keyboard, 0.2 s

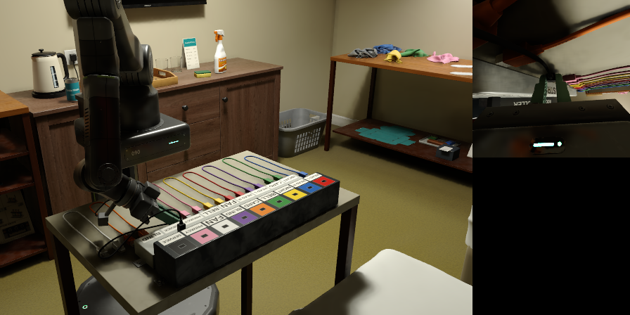R -151 548 940, 72 65 23, -31 1 95, 15. Base. Camera 566, 0 38 93, 100 0 0

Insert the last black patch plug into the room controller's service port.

> d1 r29 s2 i2 j1 x15
